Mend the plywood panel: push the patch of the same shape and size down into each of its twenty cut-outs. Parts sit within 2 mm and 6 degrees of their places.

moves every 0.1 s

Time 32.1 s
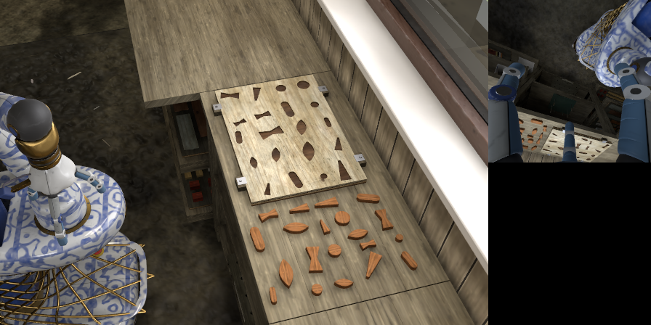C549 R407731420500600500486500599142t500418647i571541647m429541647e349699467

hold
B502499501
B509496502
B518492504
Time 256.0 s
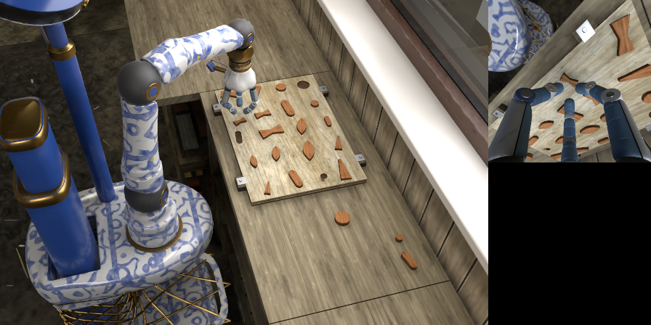C549 R497769538500600500583500555023t500480646i517510647m483509646e444696478

R500500500
B500499500
B500491500
B499477500
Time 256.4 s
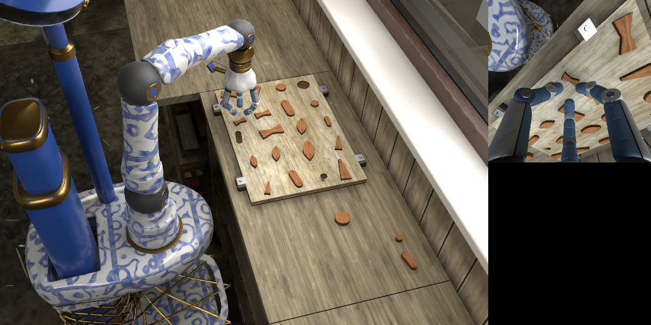C549 R497769535500600500583501555024t500480646i517510647m483510646e444696477

B499465501
B499461501
B499465501
B499477500
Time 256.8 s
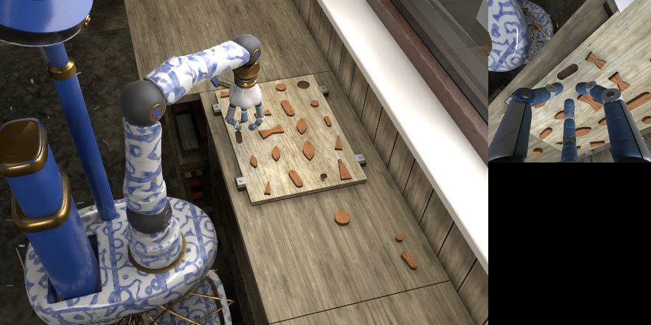C549 R501769521500600500583500555024t500480646i517510647m482510646e447696462

hold
R500501502500500500500
hold
hold
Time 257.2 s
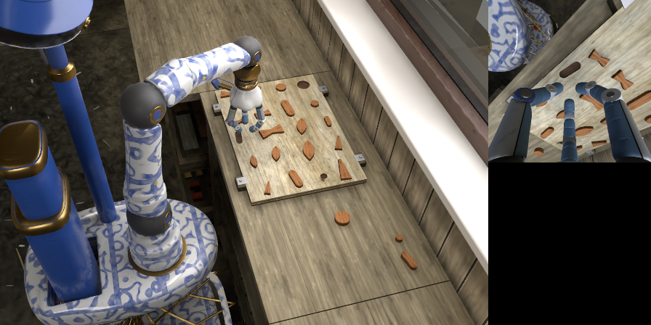C549 R501769519500600500583500555024t500480646i517510647m482510646e448696460

hold
R507500494t500498500i502501500m498501500
R515500487500500499500
R523501480m499501500
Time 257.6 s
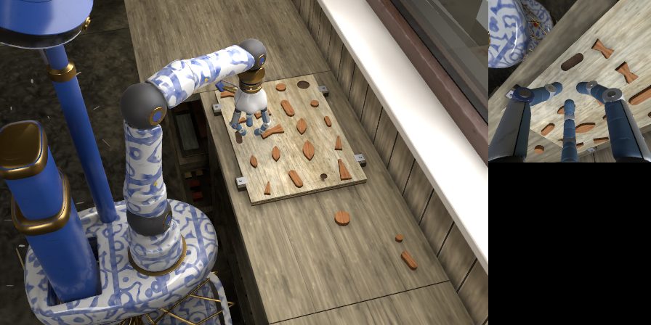C549 R505769516500600500583500555027t500478646i518511647m481510646e448696460

R529501475500500499500
R536501470
R540501466500500499500
R542501465500500498500
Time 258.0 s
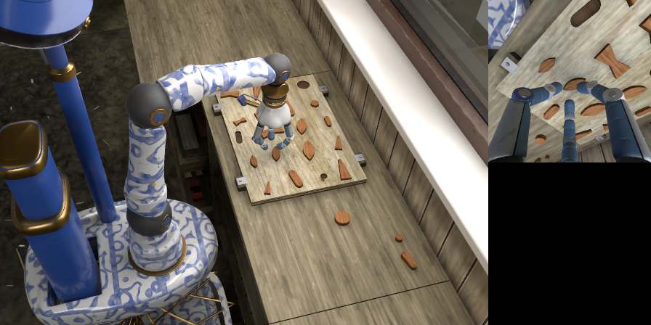C549 R521769502501600500583499556028t500478646i519511647m481511646e451696461

R542501465
R542501465500500499500
R542502465500500499500
R542502464500500498500
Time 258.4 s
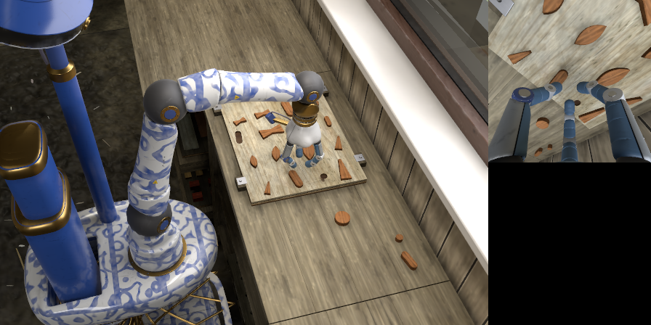C549 R539770487502600501583498556028t500478646i519511647m481511646e459698466

R542502464
R542502465500500498500
R542502465e532514509
R542501465500500498500e535516506
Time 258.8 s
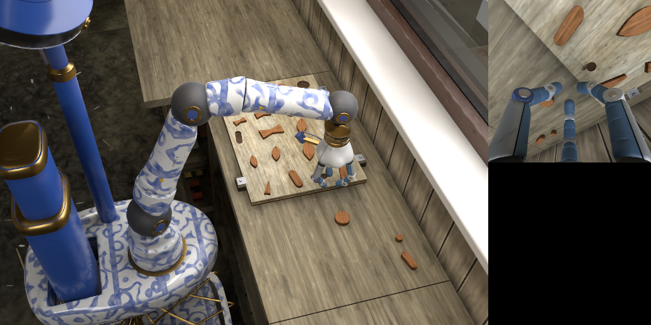C549 R558770471503600501583497556028t500478646i519511647m481511646e473703470

R541502465e537518501
R541502464500500498500e539521495
R542502465e541525490
R542503465501500498500e542528484
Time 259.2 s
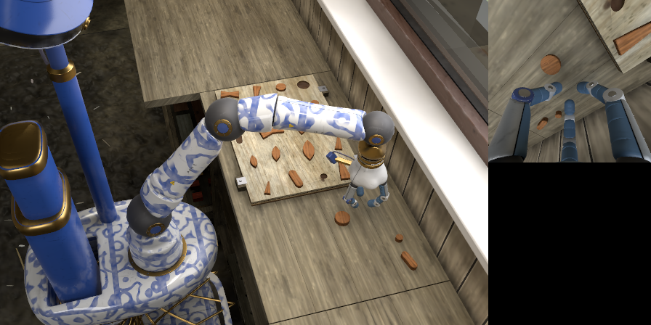C549 R576771455504600501583496556028t500478646i519511647m481511646e491713468

R541505465
R538507467500500498500
R534508471
R527510478500500498500
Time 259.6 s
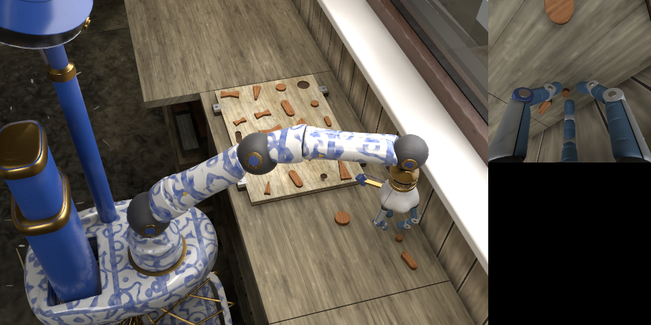C549 R590773443506600501583495556028t500478646i519511647m481511646e509729457

R519512484501500498500
R510510491
R505507496
R502503500500500499500
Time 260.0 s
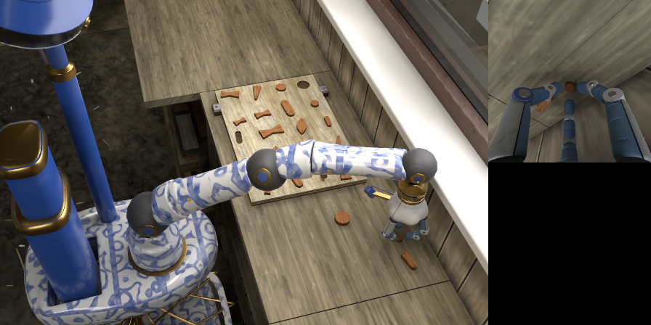C549 R595778438507600502583493556028t500478646i519511647m481511646e514736451

hold
hold
hold
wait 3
R500506500
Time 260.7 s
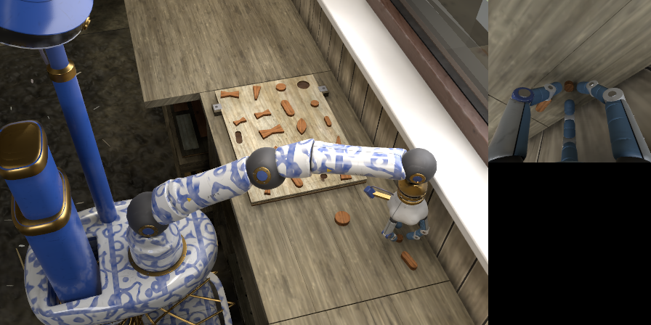C549 R595778438508600502583492556028t500478646i519511647m481511646e513736452

R500512500
R499511501
R499506500
R500502500
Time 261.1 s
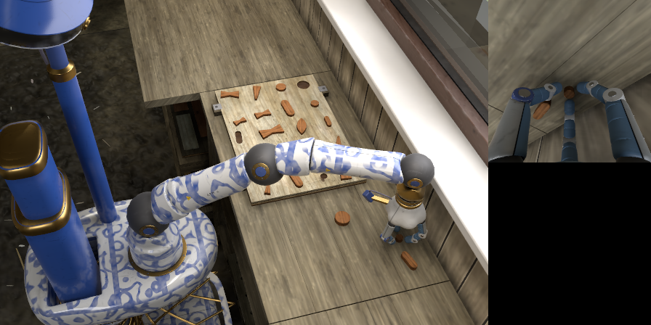C549 R595782438508600502583492556028t500478646i519511647m481511646e512734454

hold
hold
hold
Rt500504500i495497500m504498500
hold
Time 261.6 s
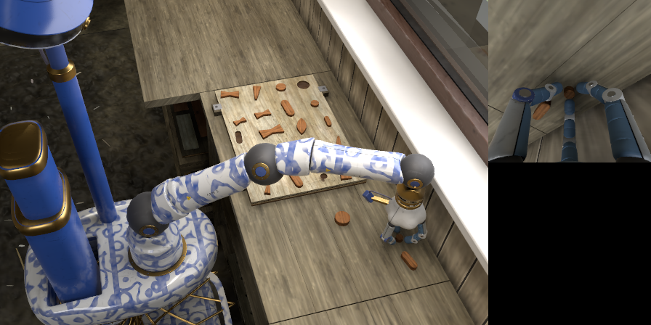C549 R595782438508600502583492556026t500479646i518510647m482510646e512734454

Rt500504500m504498500
Rt500504500i495497500m504498500
Rt500504500m504498500
Rt500502500i499500500m501499500
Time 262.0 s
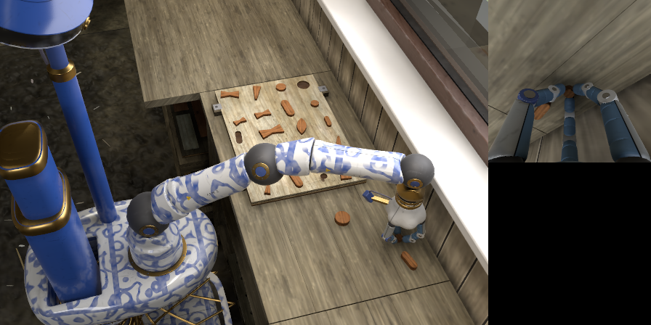C549 R595782438508600502583492556016t500484647i513507647m486508647e512734454

Rt500503498i494497496m505497497
Rt500508496i489493493m511494494
Rt500511494i485491491m514492491
Ri487492492
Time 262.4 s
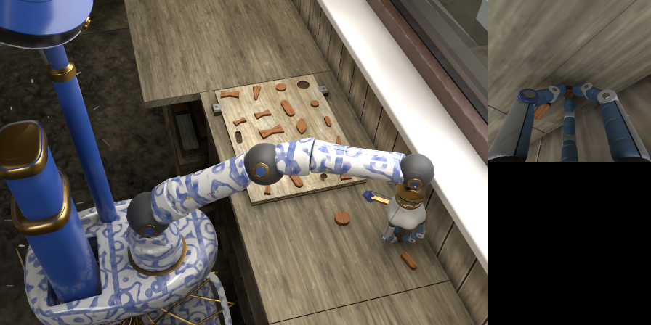C549 R595782438508600502583492556012t500485646i511507646m487507646e512734454

Rt500510495
Rm513493493
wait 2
R500491500
R498482502
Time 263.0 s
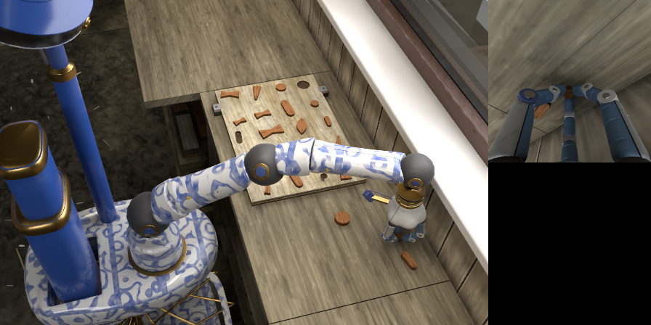C549 R595781439508600502583492556012t500485646i511506646m487507646e513735453

R490479510
R482480520
R475485529
R471492533
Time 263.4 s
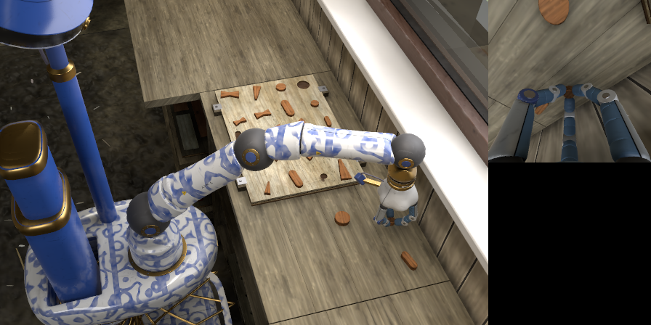C549 R589773446508600502583492556012t500485646i511506646m487507646e505725459

R469496535e465470528
R469498535e466475524
R469499535
R469499535
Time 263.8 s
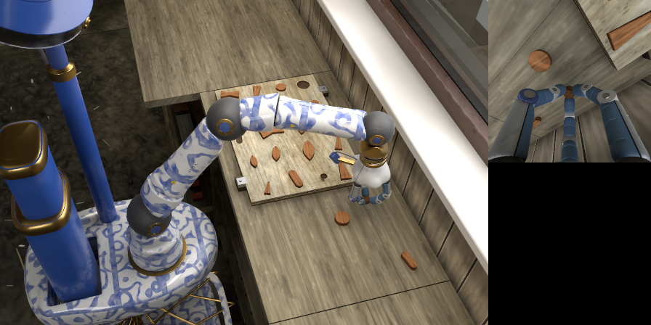C549 R575772462508600502583492556012t500485646i511506646m487507646e490713470

R469499535
R469500535
R469501534
R471503532
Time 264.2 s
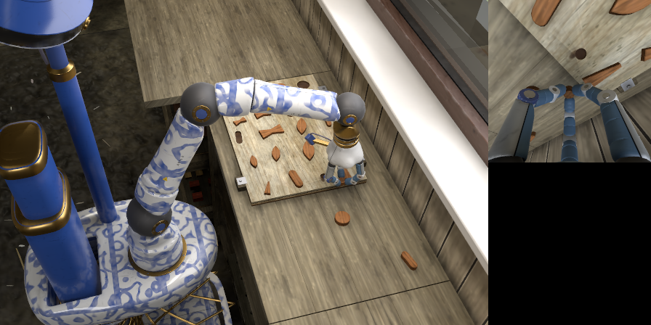C549 R562773477508600502582492556012t500485646i511506646m487507646e476705473

R476506527
R483508519
R490508511
R495506505
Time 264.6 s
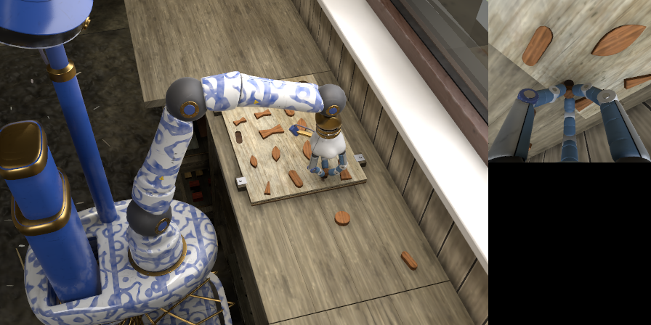C549 R554776486508600502582492556012t500485646i511506646m487507646e470703473

R498504502
hold
hold
R501499500499500500500
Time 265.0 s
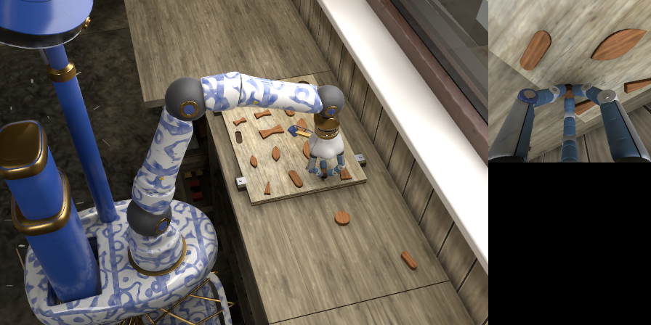C549 R553777486508600503582492556012t500485646i511506646m487507646e469703473

hold
R500500500
hold
hold
R500502499
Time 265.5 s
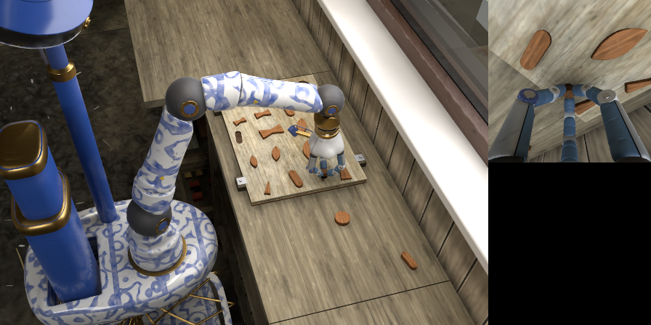C549 R553777486508600502582493556012t500485646i511506646m487507646e470703473

R500504499
R500505499
R500505500
R500505500
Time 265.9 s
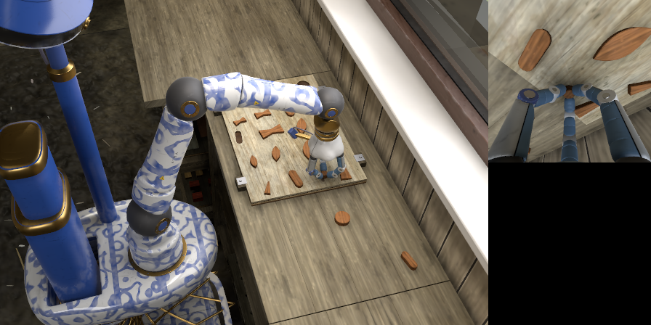C549 R553779486508600502582493556012t500485646i511506646m487507645e470703473

R500504500
Ri489492493
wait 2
R500502500t500505498i494496497m507496497
R500500500t500499500i499500500m500499500
Ri501500500m499500500
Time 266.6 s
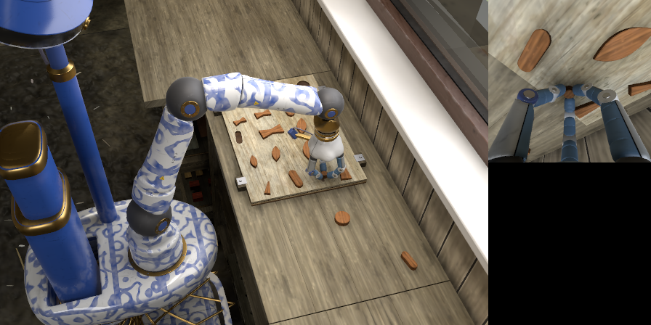C549 R553779486508600502582493556015t500484646i512507646m486508646e470703473

Rt500499500i501501500m499501500
Rt500498500i502501500m499501500
R500498500
R500491500t500498500
R500485500m499500500
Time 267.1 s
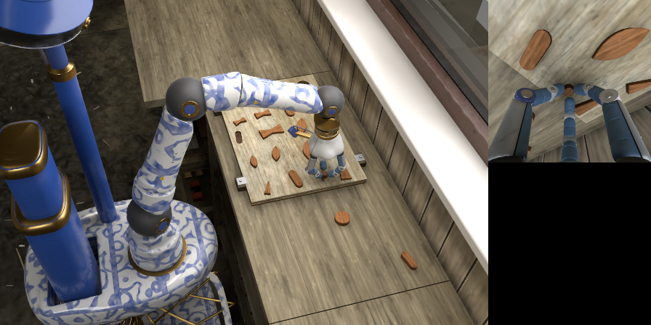C549 R553777486508600502582493556018t500482646i514508646m485508646e470703473

R500489500i502501500m498501500
R500496500t500499501i503502500
hold
Rt500499501
Rt500502500i498499500m502499500
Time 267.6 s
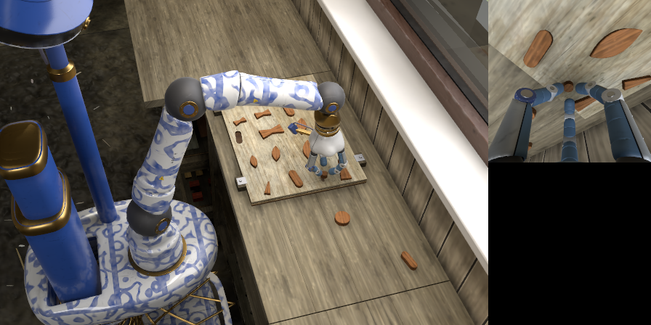C549 R553775486508600502582493556022t500481646i517510646m484509646e469703473

R500499500500500501500t500505500i497498500m504498500
R500498500500500503500i496498500
R500498500500500503500t500505500i496498500m504498500
R500500500499500502500t500505500i496498500m504498500
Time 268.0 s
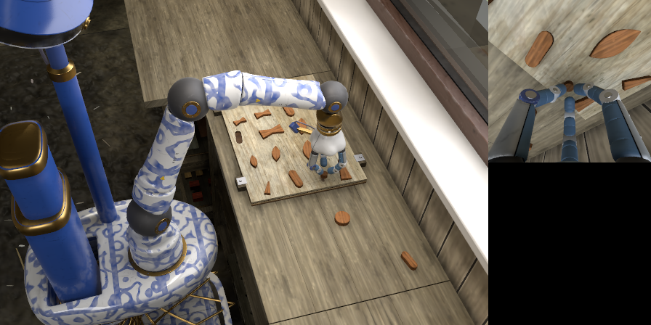C549 R553774486505600502583495556014t500486646i513508646m487507646e471703473

R500501499499500502500t500505500i496498500m504498500
R500501500499500503500t500505500i496498500m504498500
R500501500500500503500t500505500i496498500m504498500
R500503500500500502500t500505500i496497500m504498500
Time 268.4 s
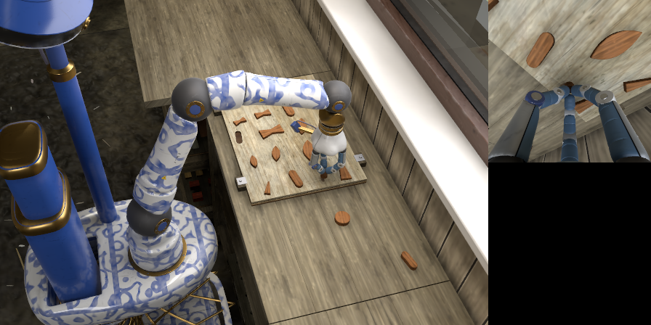C549 R553775486501600501583499556003t500492647i509506646m491505647e473705475

R500507499t500504500i496497500m504497500
R500510500i496497500m504497500
R500512500t500504498i496498498m504497498
R500514500t500507496i492495495m508495495e502503506
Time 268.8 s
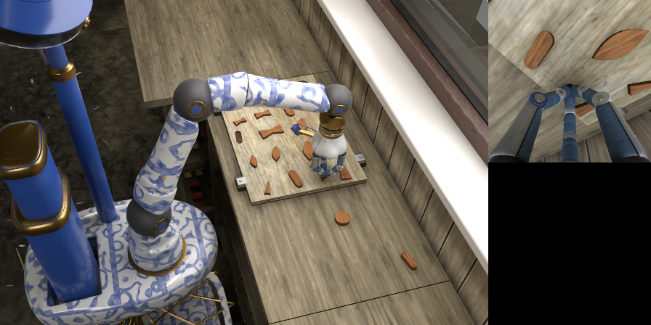C549 R553777486501600500583499556000t500493648i508505648m493504647e473705475

R500516500t500508496
R500518500
Rt500508496i490494494m507495496
R501518501t500509496i488493494m508494496
Rt500510495i487492493m509493495
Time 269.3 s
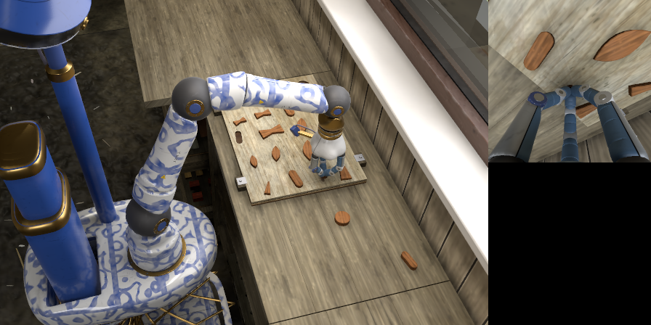C549 R553778486501600501583498556000t500494646i509506647m495504645e473705476

Ri486491492m510493494
R501515501t500511495
R501502501t500505497i491494495m505496497
R501486501t500494499i501500498m495501500
R501476500t500487500i508504500m488505502
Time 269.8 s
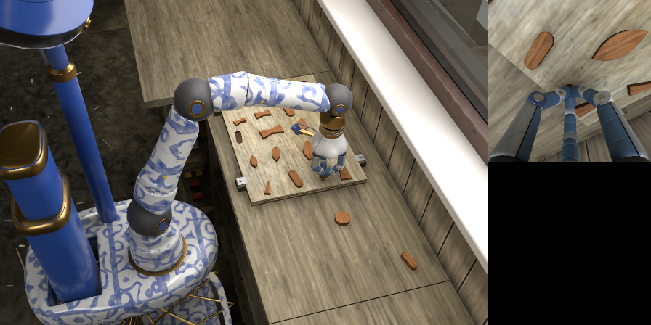C549 R553777486500600500583500556000t500494647i507505646m495504645e473705476

R500475500500500500500t500487500i510506500m489506501
R500486500i508505501
hold
hold
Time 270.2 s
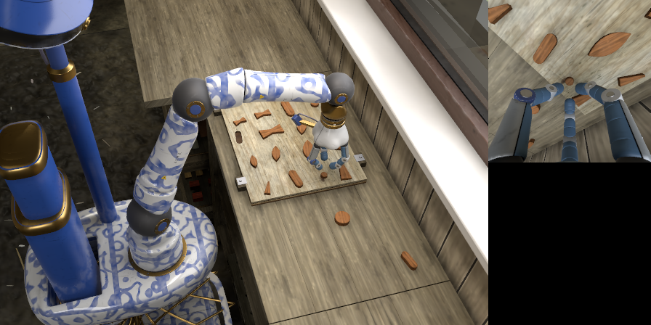C549 R553769486500600500583500556024t500480646i517510646m483510646e473705475

hold
R500500500 B500501500
B500508500
B499520500
B499531500
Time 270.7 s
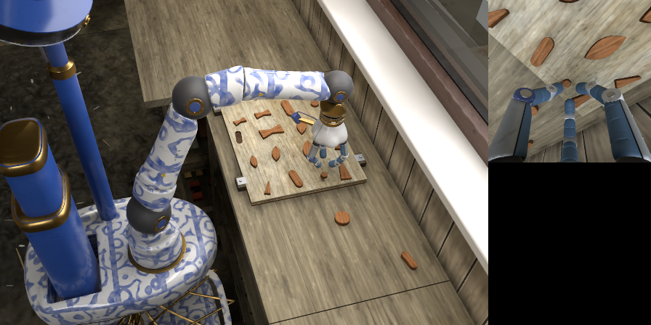C549 R552769489500600500583500556024t500480646i517510646m483510646e472705478

B499536500
B499535500
B499527500
B499514500
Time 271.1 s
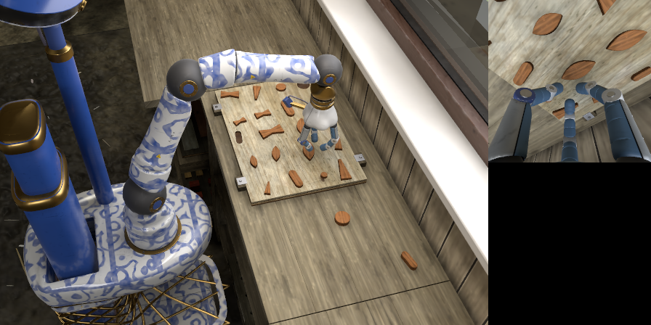C549 R548769502500600500583500556024t500480646i517510646m483510646e468705492

hold
hold
hold
hold
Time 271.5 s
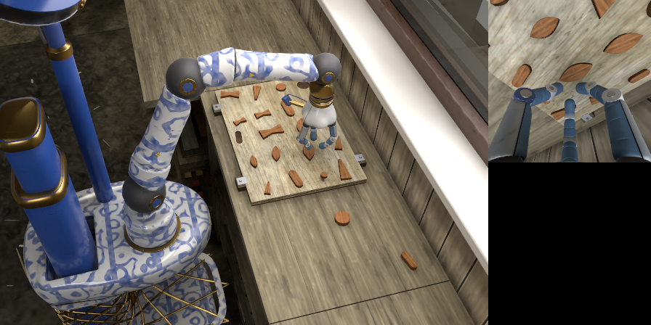C549 R547769504500600500583500556024t500480646i517510646m483510646e467705493

B500498500
B500489500
B500474500
B500463499
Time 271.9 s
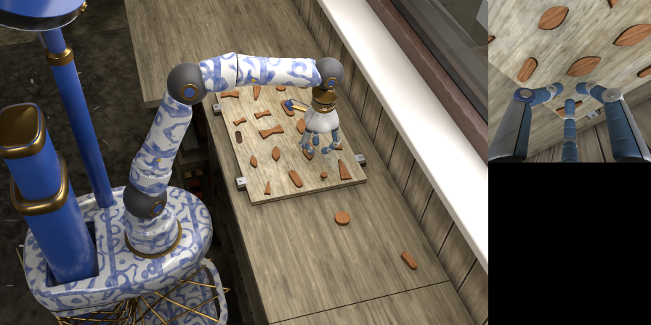C549 R549769497500600500583500556024t500480646i517510646m483510646e469705488

B500460499
B500467500
B500480500
hold
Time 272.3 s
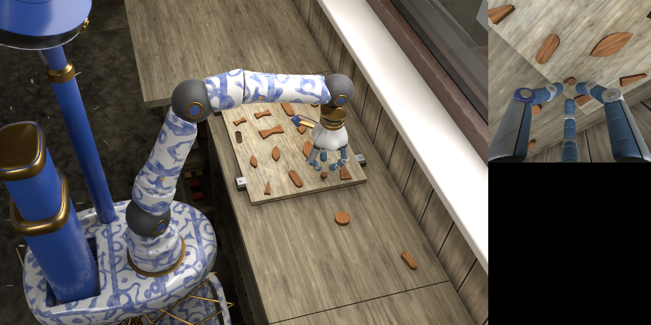C549 R553769485500600500583500556024t500480646i517510646m483510646e472705474

hold
hold
hold
hold
hold
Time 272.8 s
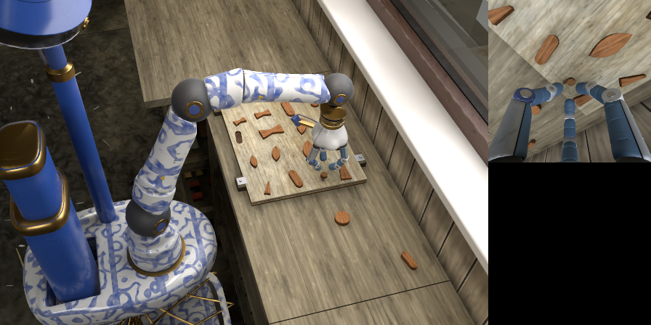C549 R552769485500600500583500556024t500480646i517510646m483510646e472705475

B500504500
B500514500
B500526501
B500535501
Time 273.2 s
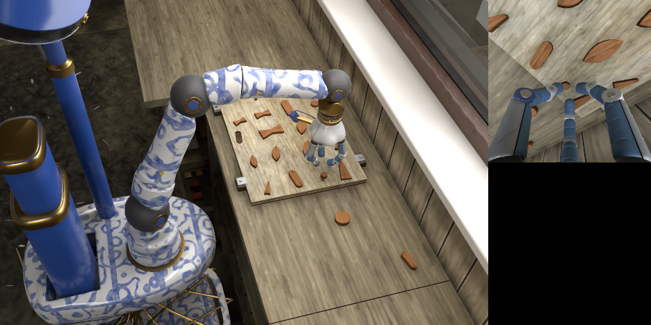C549 R551769489500600500583500556024t500480646i517510646m483510646e471705480

B500536501
B500531500
B500520500
hold
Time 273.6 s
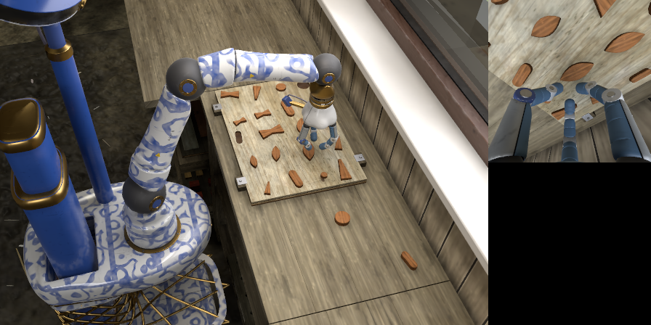C549 R547769504500600500583500556024t500480646i517510646m483510646e467705493

hold
hold
hold
hold
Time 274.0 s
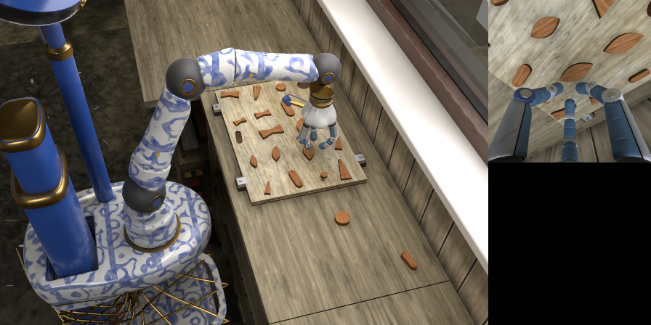C549 R548769504500600500583500556024t500480646i517510646m483510646e467705493

hold
B500497500
B500487500
B500473500
B500462500
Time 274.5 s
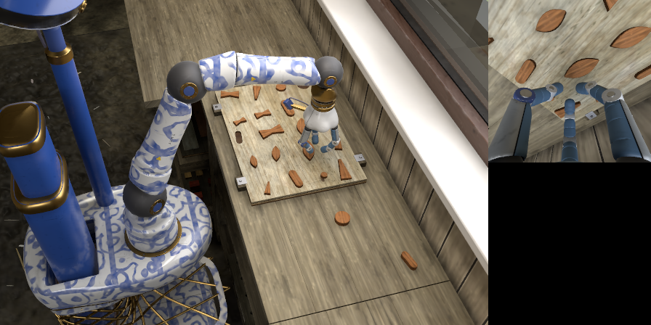C549 R549769499500600500583500556024t500480646i517510646m483510646e469705487

B500461499
B500469499
B500484500
hold
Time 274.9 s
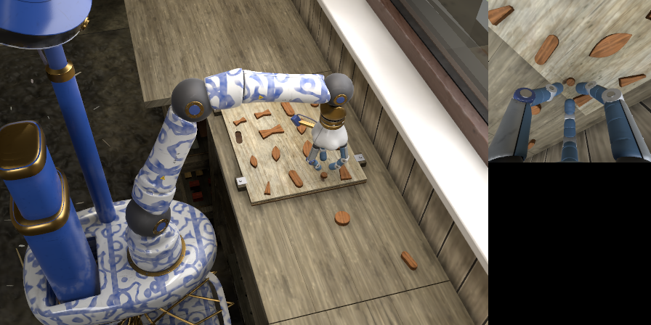C549 R553769485500600501583500556024t500480646i517510646m483510646e472705475

hold
hold
hold
hold
B500502500
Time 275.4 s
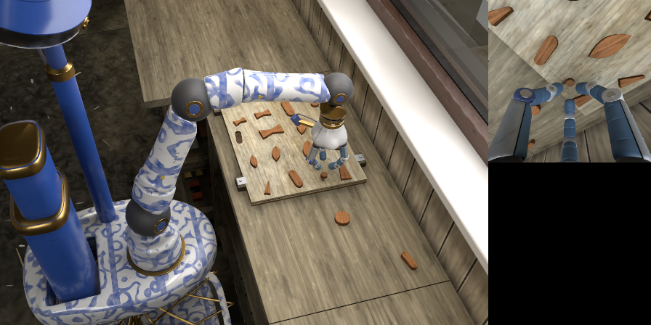C549 R552769486500600500583500556024t500480646i517510646m483510646e472705475

B500511500
B500524500
B500534500
B500537500
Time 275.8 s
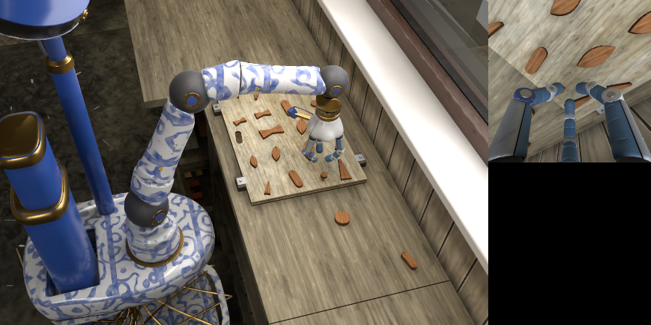C549 R551769493500600500583500556024t500480646i517510646m483510646e470705484

B500532500
B500521500
B500508500
hold
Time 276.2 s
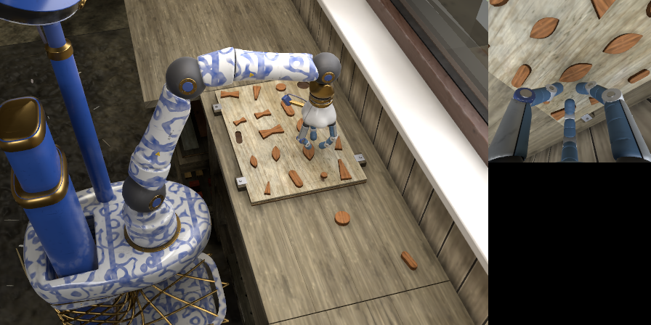C549 R547769504500600500583500556024t500480646i517510646m483510646e467705493

hold
hold
hold
hold
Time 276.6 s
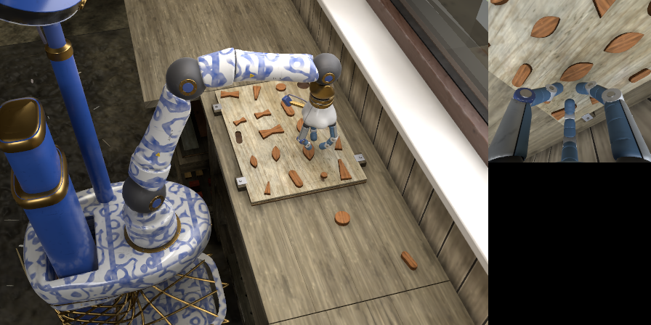C549 R548769504500600500583500556024t500480646i517510646m483510646e468705493

B500494500
B500481500
B500467501
B500461501
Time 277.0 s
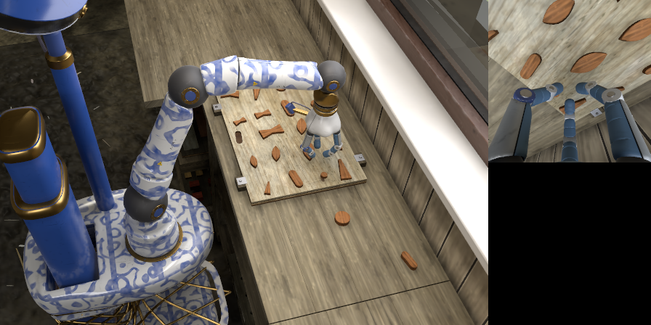C549 R550769494500600500583500556024t500480646i517510646m483510646e469705485

B500464501
B500475501
hold
hold
